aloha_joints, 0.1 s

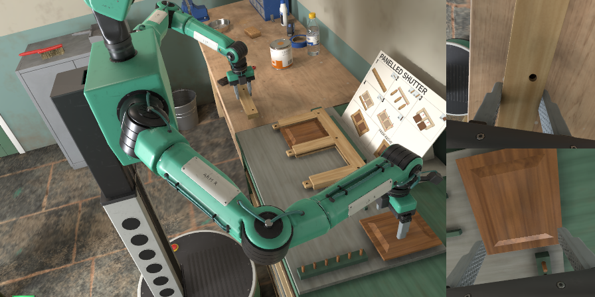R joints 60 56 -63 79 74 -89 19, 639 -465 992, -1 0 -100, 0 -100 0, 94. L joints 75 75 -101 121 -107 71 -41, 430 380 953, 0 1 -100, 100 0 0, 45. Torso joints 765. Base. Camera 216 -1058 1870, 4 77 -64, 96 -19 -18
[1.308, 1.308, -1.758, 2.114, -1.875, 1.237, -0.709, 0.41, 1.053, 0.972, -1.094, 1.378, 1.291, -1.556, 0.340, 0.85, 0.765, 0.000, 0.000, 0.000]

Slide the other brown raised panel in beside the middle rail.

[1.310, 1.308, -1.758, 2.116, -1.876, 1.240, -0.708, 0.31, 1.062, 0.879, -1.105, 1.223, 1.255, -1.520, 0.272, 0.85, 0.766, 0.000, 0.000, 0.000]
